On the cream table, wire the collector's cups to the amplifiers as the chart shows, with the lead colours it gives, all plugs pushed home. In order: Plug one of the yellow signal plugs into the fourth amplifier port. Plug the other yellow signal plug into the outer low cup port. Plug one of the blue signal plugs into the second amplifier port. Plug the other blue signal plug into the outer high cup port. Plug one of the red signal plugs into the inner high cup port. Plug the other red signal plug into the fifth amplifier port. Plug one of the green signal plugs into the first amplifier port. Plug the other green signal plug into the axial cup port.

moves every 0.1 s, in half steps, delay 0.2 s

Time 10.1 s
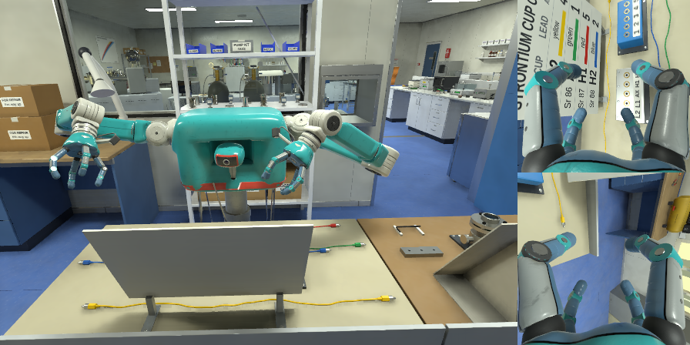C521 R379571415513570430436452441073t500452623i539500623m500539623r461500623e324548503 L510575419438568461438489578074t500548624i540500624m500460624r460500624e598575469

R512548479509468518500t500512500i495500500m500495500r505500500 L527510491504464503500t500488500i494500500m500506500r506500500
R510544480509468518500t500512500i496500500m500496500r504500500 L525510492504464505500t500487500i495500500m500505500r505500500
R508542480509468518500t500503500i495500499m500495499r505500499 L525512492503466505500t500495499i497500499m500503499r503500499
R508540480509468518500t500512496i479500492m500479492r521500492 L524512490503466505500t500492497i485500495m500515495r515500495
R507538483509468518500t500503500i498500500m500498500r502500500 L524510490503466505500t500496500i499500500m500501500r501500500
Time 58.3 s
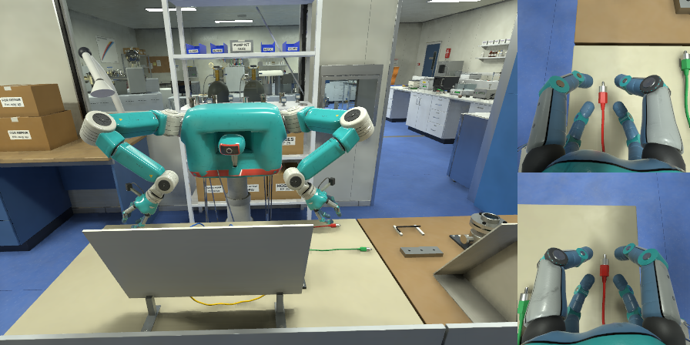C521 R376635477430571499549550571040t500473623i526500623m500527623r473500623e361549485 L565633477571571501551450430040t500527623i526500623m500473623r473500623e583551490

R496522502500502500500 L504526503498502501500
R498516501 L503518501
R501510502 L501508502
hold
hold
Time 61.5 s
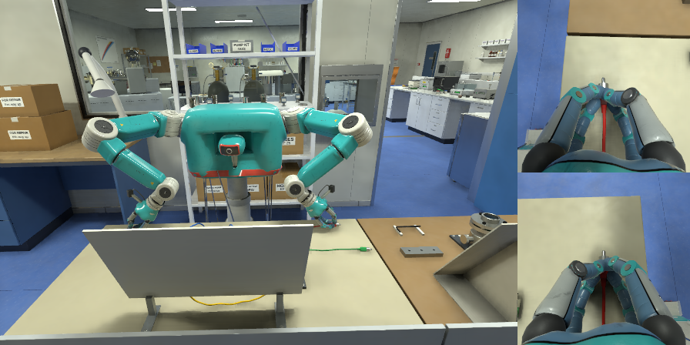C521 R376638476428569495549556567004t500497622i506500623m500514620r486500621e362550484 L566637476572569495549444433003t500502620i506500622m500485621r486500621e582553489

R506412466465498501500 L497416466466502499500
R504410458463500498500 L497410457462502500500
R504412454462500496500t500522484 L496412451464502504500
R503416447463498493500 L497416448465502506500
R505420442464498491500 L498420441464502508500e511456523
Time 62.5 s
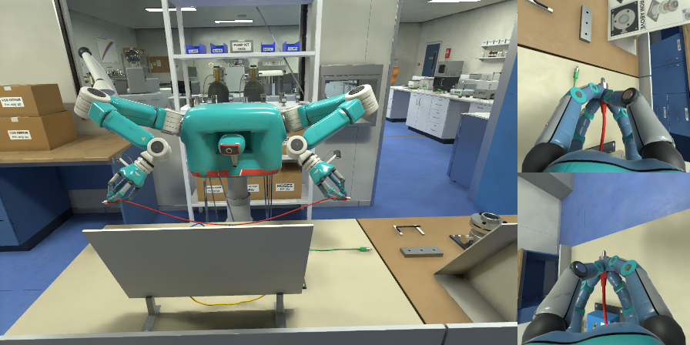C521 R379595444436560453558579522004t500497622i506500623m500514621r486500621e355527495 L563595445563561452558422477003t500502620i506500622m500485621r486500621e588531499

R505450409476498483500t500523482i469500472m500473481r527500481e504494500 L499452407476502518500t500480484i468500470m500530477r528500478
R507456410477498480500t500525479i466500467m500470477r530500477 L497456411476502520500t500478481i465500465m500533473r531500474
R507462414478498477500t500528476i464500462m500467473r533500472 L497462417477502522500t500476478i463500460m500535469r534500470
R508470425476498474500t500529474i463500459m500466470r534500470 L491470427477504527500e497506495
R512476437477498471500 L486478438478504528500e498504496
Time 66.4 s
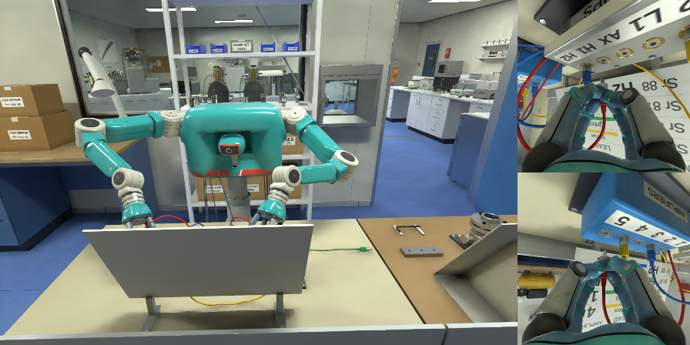C521 R414620414535571439586450492004t500497622i506500623m500515621r486500621e348554494 L496617415459569441587550499003t500501620i506500622m500485621r486500621e574589492

R500500504 L499500503502500499500
R501504506500502504500 L501504502503500496500
R501510506501502506500 L501512502502500495500
R503516505503500505500 L499518503504500494500
R500518504 L501518502504500494500
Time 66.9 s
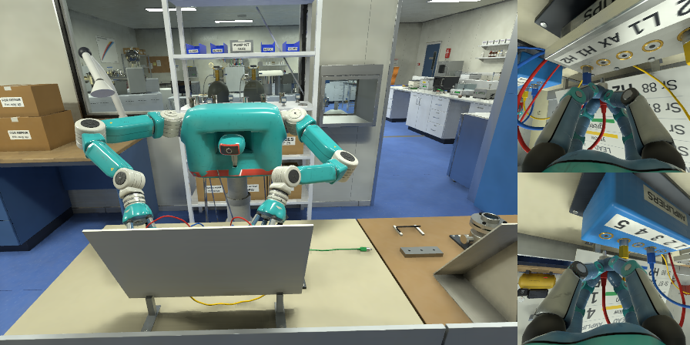C521 R414621415533572439587452491004t500497622i506500623m500515621r486500621e348555493 L496619415461571442588548500003t500501620i506500622m500485621r486500621e573589491

R499514503 L500512500
R501510502 L499510503
R501508502 L499510503
R501508502 L501510502
R501508502 L499510503t500482485i469500472m500528479r527500480
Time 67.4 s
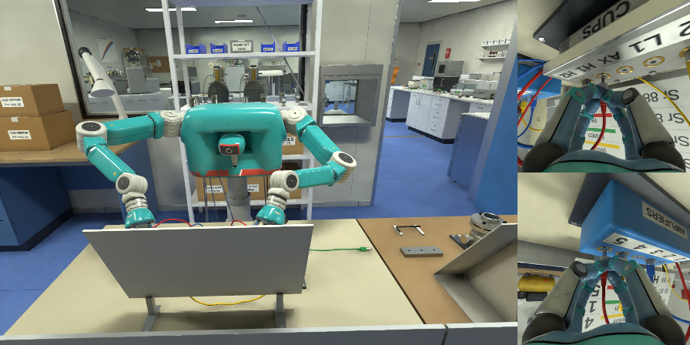C521 R414626415532573439588454491004t500497622i506500623m500515621r486500621e349557492 L496623415463573443589545501003t500502620i506500622m500485621r486500621e572590491

R501508502i469500472m500473481r527500481 L499508503t500479483i466500468m500531475r530500476
Rt500525479i466500467m500470476r530500476 Lt500477480i464500463m500534471r533500472
Rt500527476i464500462m500467472r533500472 Lt500476478i463500460m500535468r534500469
Rt500528474i463500459m500466470r534500470 Lr534500470
hold
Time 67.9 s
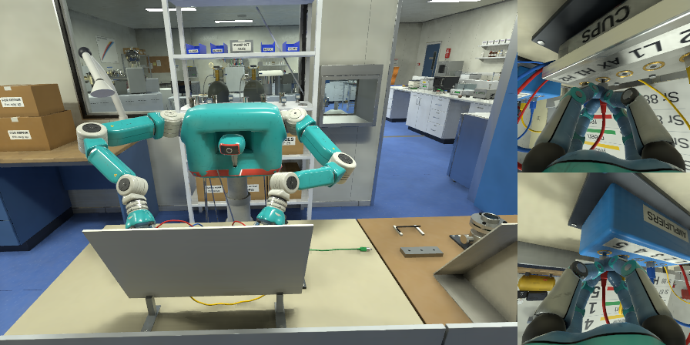C521 R414627415532572439588454491004t500497622i506500623m500515621r486500621e349558492 L496624415463573442589546500003t500501620i506500622m500485621r486500621e572591492

hold
Ri463500460
hold
hold
R501510502 L498512501
R501516502 L499518503
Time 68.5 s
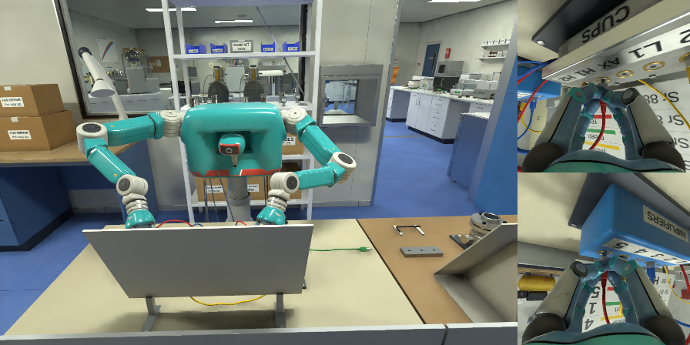C521 R414627415532572439588454491004t500497622i506500623m500515621r486500621e349558492 L496624415463573442589546500003t500501620i506500622m500485621r486500621e572591492

R501520502 L499522503
R500524500503500501500 L498526501m500536469
R500526500t500527475 L498528501i463500461
R500528500m500465470 L498528501
hold
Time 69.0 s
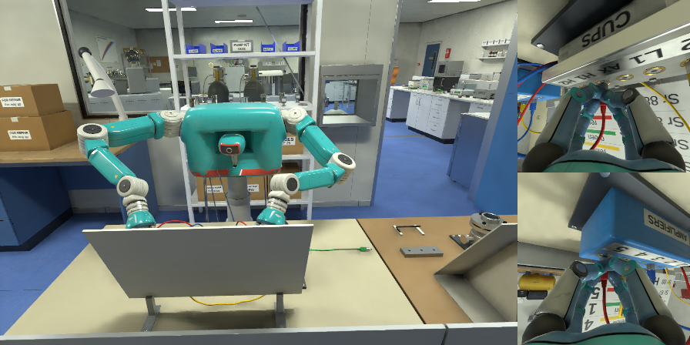C521 R414629415532572438588454491003t500499621i506500623m500515621r487500621e349560492 L496626415463572441589546500002t500501620i506500622m500485621r486500621e572593492

R503518501t500526476 L498522501
R503510501 L498514501
R501500502 L498504501
R501496502 L498498501
R501492502 L498496501
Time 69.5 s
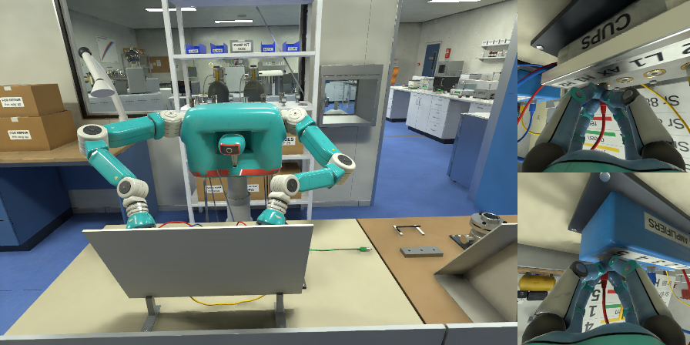C521 R414629415532572439588454491003t500499621i506500623m500515621r487500621e349560492 L496626415463572442589546500002t500501620i506500622m500485621r486500621e572592492

R501490502t500525478i464500463m500467472r532500473 L498494501
Rt500521484i469500472m500472480r526500481
Rt500523481i466500467m500469476r529500477 Lt500478481i464500464m500534471r532500472
Rt500525478i464500462m500466472r532500472 Li464500463
Rt500526476i463500460m500465470r533500470 Lt500477479i463500461m500535469r534500470
R503494501t500517484i471500472m500472479r526500479 L499496503t500485487i471500473m500529478r527500479
R502496504t500496497i494500492m500491494r507500495 Lt500505499i495500493m500509494r508500495
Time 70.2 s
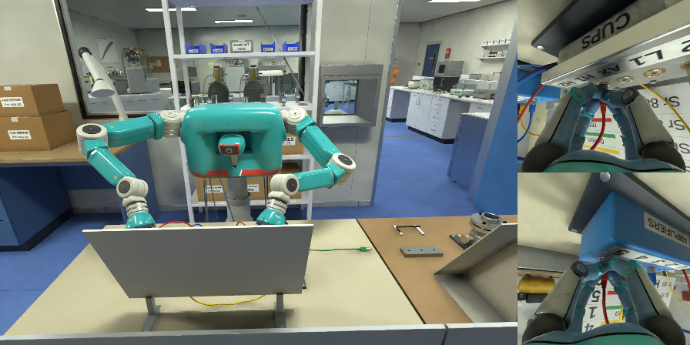C521 R414629415531573440588454490003t500499621i506500623m500515621r487500621e349559492 L496626415463574443589545501002t500501620i506500622m500485621r486500621e572592492

R501490506t500481501i517500500m500508501r490500502 L501492506t500519502i517500500m500491501r490500501
R496484511498500501500t500476503i520500501m500512502r486500502 L503482512497500499500t500524504i520500502m500488502r486500503e509490500
R492470520497498504500t500479504m500514503r485500503 L507468519496500497500t500520504m500486503r485500503e518482500
R486464527499498507500t500489502m500509502 L514460524497502495500t500511502i511500502m500491502r490500502
R484462528497500512500m500503501r497500501 L523460524496502487500m500497500r497500500
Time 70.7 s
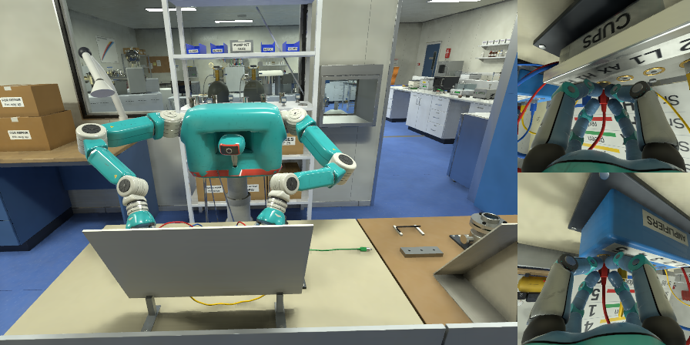C521 R414626416531573439589455491028t500480622i519500622m500522622r478500622e347557494 L496623417463573442589545500028t500520622i519500622m500478622r478500622e574590492

R484462528494498519500 L529458524492502479500
R486466527490496525500m500499500 L534460524490504474500r501500500
R488470521489496532500 L538466519488504470500r501500500
R490474516490498534500e512474492 L540472514486504467500
R492478515491498536500 L539476512487504464500
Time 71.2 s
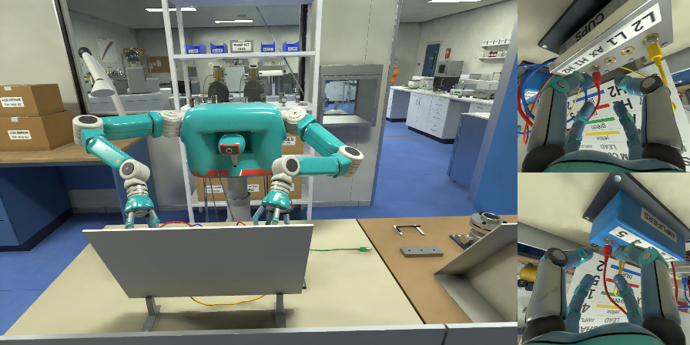C521 R410617423520573435595470496040t500474623i527500623m500527623r473500623e345550497 L504613423475574438596529495040t500526623i526500623m500473623r473500623e580583493

R494482514491498536500 L537480513490502465500
R494484514491498537500 L538480510490502465500
R494484514494498538500 L540482509492502464500
R492486515496500538500 L541486511493502463500e508472498
R492490515496500538500 L542488513495500462500e508472498
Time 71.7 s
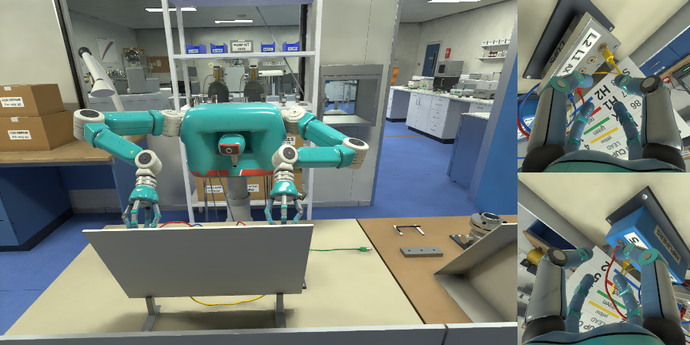C521 R407612427497571429600505500040t500474623i527500623m500527623r473500623e350545493 L516607425497571429599495491040t500527623i527500623m500473623r473500623e583575493

R492492515498500537500 L544488512495500462500e506476499
R490494516502502537500 L544494512500500464500e507482501
R491496518505502538500 L548498512503498465500e504480500
R491500518508502536500 L552502515507498463500
R489504519512502534500 L552504515509498464500
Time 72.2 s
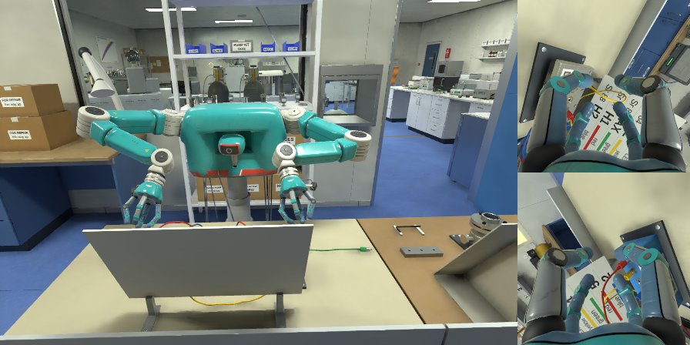C521 R404610431473565429592539501040t500474623i527500623m500527623r473500623e358543487 L528606428521565427591460491040t500527623i527500623m500473623r473500623e586569493

R486508518516504532500 L552506515513496467500
R488510517520504532500 L552510515516496468500
R489512519523502529500 L552512515521498470500
R489512519526502525500 L552514515524498473500
R488512517527502524500 L552514515525498474500e503482501
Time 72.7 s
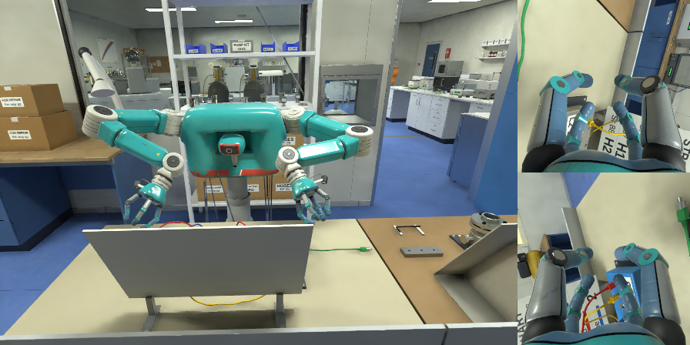C521 R400612435451563440575566508040t500474623i527500623m500527623r473500623e366542482 L544608432544563435574434486040t500527623i527500623m500473623r473500623e587565494

R488514517530502521500 L549516514527498478500e502468499
R490516516533502517500 L548518512531498481500e499472498
R489516514532502516500 L548518512532500483500
R491518513533500513500 L544520512532500484500
R491520513535500512500 L542522513533500486500
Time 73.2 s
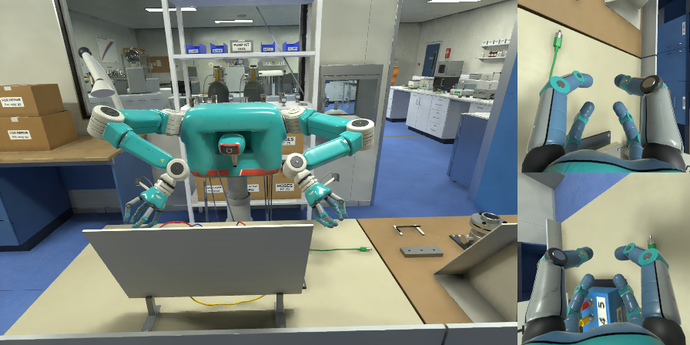C521 R397617440437566459561574527040t500474623i527500623m500527623r473500623e372543480 L558613435559566453558425468040t500527623i527500623m500473623r473500623e589559494

R489522514534498510500 L538522510534502488500
R489524514536498509500 L540524509532502489500
R490526512537498509500 L538530510533502491500
R492530511537498507500 L537536511534502492500
R492534511533496504500 L536538509534504492500
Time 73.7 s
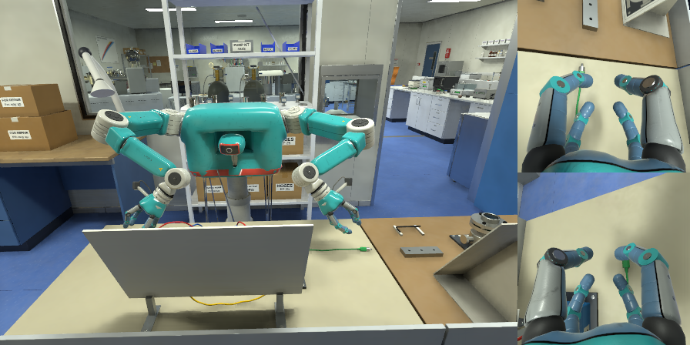C521 R394624444431570481553566553040t500474623i527500623m500527623r473500623e376547478 L570621438567569474549432445040t500527623i527500623m500473623r473500623e588561494

R492536511529496504500e516526492 L534540510532504493500
R495528507521498503500e517518494 L526532507524502495500
R498518505514498502500 L516522506516502497500
R498508505 L509510505
R499500503
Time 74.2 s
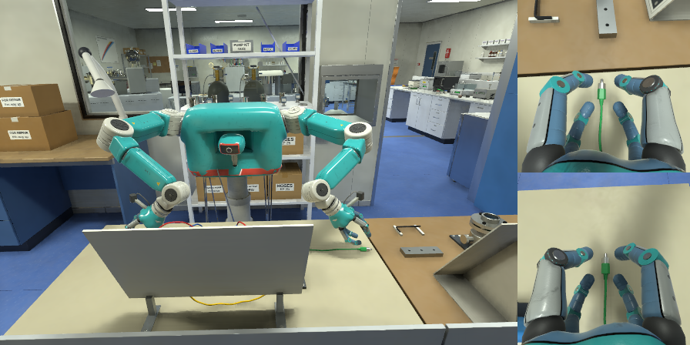C521 R392633447429570499549552570040t500474623i527500623m500527623r473500623e379553476 L579631440571570493543448426040t500527623i527500623m500473623r473500623e586565493

R501498502500500500500 L501496502500500500500
hold
hold
R494508501 L503508501499500498500
R491518500498502501500 L504518500499502498500
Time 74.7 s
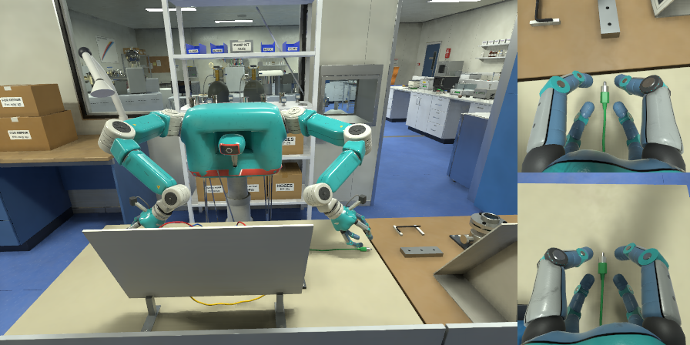C521 R392634447428570500549550571040t500474623i527500623m500527623r473500623e379554476 L580632441572570494542450425040t500527623i527500623m500473623r473500623e586565493

R490526498 L506524499499502498500
R493530499 L506526499
R494522501 L503522501
R496512502 L501512502
L499504503
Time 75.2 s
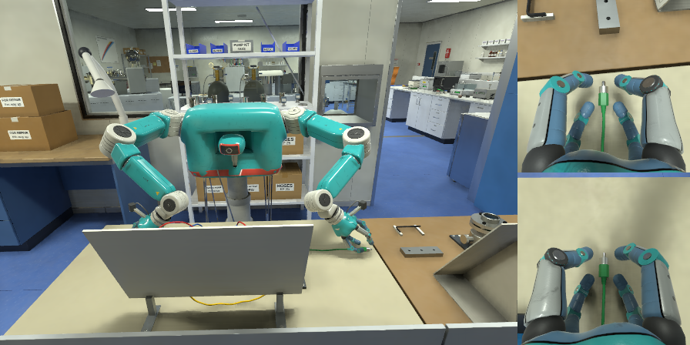C521 R390641447428569500549551571040t500474623i527500623m500527623r473500623e380558476 L581638440572569493541449425040t500527623i527500623m500473623r473500623e585569492

R501500502
hold
hold
Rt500505500i496500500m500496500r505500500 L501498502t500495500i495500500m500504500r504500500
Ri495500500m500495500 Li494500500r505500500
R501502502t500505500r505500500 L502502504t500495500m500504500
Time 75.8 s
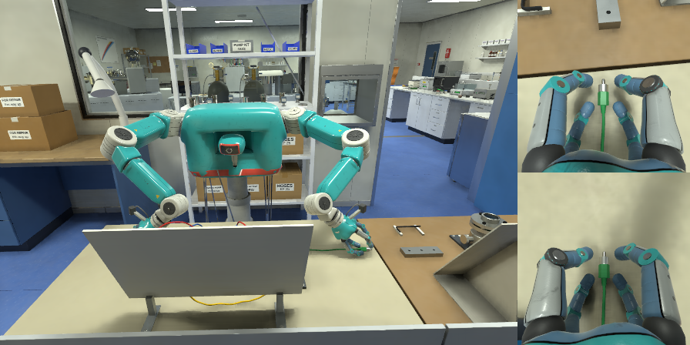C521 R390642447428569500549551571038t500474623i526500623m500526623r474500623e380559476 L581640440572569493541449425039t500526623i526500623m500474623r474500623e585569492

R501504502t500505500i495500500m500495500r506500500 L501504502t500495500i494500500m500504500r505500500
R499506503t500505500i495500500m500495500r505500500 L501506502t500495500i494500500m500504500r505500500
R498508501t500505500i495500500m500496500r505500500 L501508502t500495500i494500500m500504501r504500500
R498508501t500505500i495500500m500501501r499500500 L501508502t500495500i494500500m500503501r504500501
R498508501t500505500i495500500r499500500 L501508502t500495500i494500500m500497501r498500501
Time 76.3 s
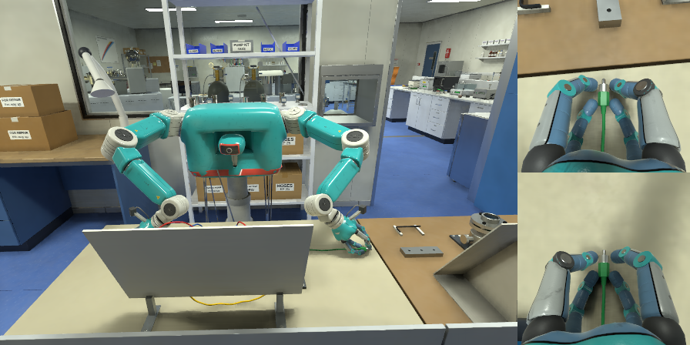C521 R390643447428569500549551571021t500483623i519500623m500517622r483500623e380560476 L581641440572569493541448425022t500518623i517500624m500482622r482500623e585570492

Rt500505500i495500500 Lt500495500i494500500
Rt500505500i495500500m500503501 Lt500495500i493500499
Rt500505500i495500500 Lt500495500i493500499
Rt500505500i495500500 Lt500495500i494500500
Rt500505500i494500500 Lt500495500i495500500
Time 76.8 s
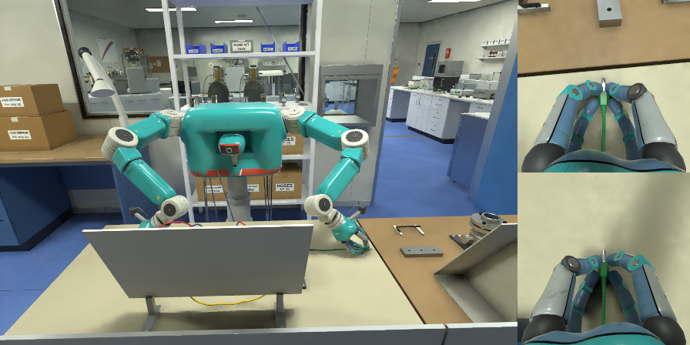C521 R390643447428569500549551570014t500490623i513500623m500517622r483500622e381560476 L581641440572569492541448425014t500510623i509500623m500482622r483500622e585570492

Rt500505500i494500500 Lt500494500i495500500
Ri494500500 Lt500497498i495500497m500500501r501500499
Rt500502498i497500498m500501500r500500501 Lt500486490i479500485m500517492r518500491
Rt500514490i481500486m500484492r517500491 Lt500476480i466500468m500531479r532500477
Rt500524480i467500470m500470479r531500478 Lt500471473i461500456m500537468r539500466
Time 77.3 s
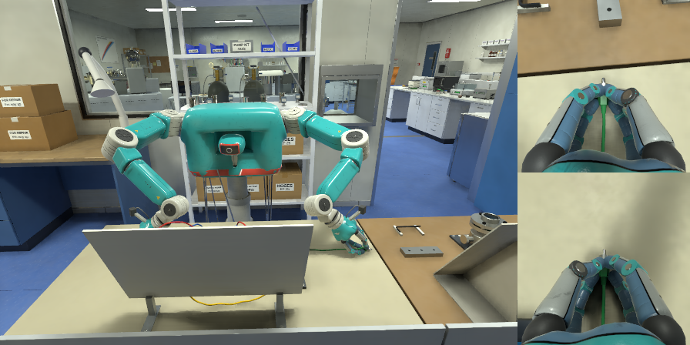C521 R390643447428569500549551571010t500494624i508500625m500517622r483500622e381560476 L581641440572569492541448425010t500507623i506500624m500483622r483500622e585571492

R499504503t500530473i461500458m500462468r538500466 L500504500500502500500t500475479i463500462m500532474r534500472
R503492501496500502500t500528476i463500461m500465471r535500470 L498494501496502500500t500476478i462500460m500533472r534500471
R504474500490500503500t500527476i462500460m500465470r535500469 L497482499491500500500t500476478i462500459m500534471r535500469
R505452497481500502500t500524479i464500464m500467472r533500472 L496462495484500499500t500476478i462500458m500534470
R505436496472500502500t500518486i470500474m500472481r526500481 L493446495478502500500t500480484i466500468m500529478r531500477
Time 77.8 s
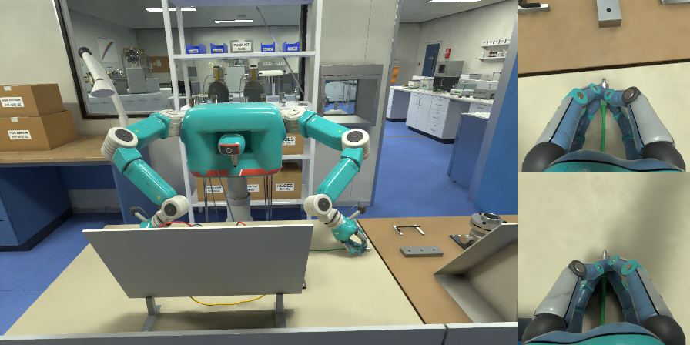C521 R390642446427568497548554569003t500499620i506500622m500515621r487500621e380559476 L581640440573568490541446426003t500503620i505500623m500486621r486500621e586570493

R505430491467500500500t500517487i470500475m500473481 L497436493474502501500t500483487i469500473m500525482r527500481
R505428487466498499500 L497432488472500502500
R504426485464498495500e483448511 L497430486470500503500e520462513
R503428483463500493500e484450512 L497430486471500505500e518462514
R502430481464500491500 L498428483470500508500
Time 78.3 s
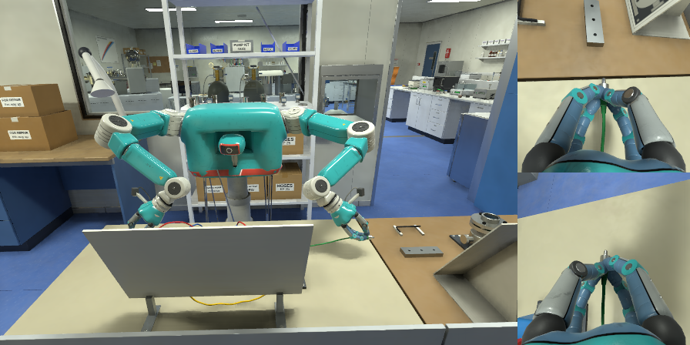C521 R392623442428565476548572550003t500499620i506500622m500515621r487500621e376546478 L579624436571565473541430441004t500503620i505500623m500486621r486500621e591561496

R504432480466500490500 L498430481470500508500
R502432477467502487500 L498432481471500509500
R501434475466502485500 L498434479470502512500
R503436470467502483500 L499434474471500514500
R505436464469504482500 L499436471472500516500
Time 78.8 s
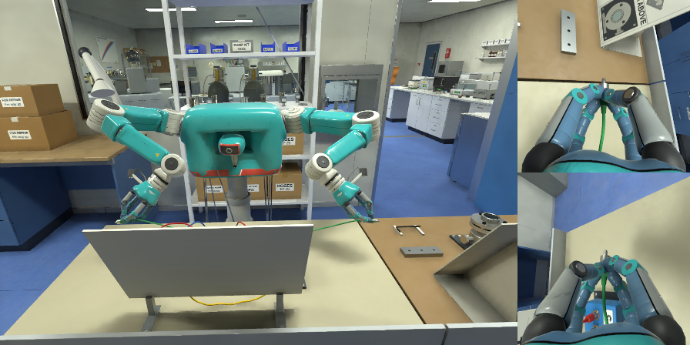C521 R392605435434561456557578524003t500499620i506500622m500515621r487500621e370536482 L579605430565561455548421462004t500503620i505500623m500486621r486500621e596553501

R504438458471506481500 L497438466472500520500
R503440452472506478500 L497440461473500522500
R504442449473508477500 L498442459473498522500e503482507
R506444448473510477500e502488504 L497444457474498524500
R507452450474512475500e505488502 L496452460476498525500
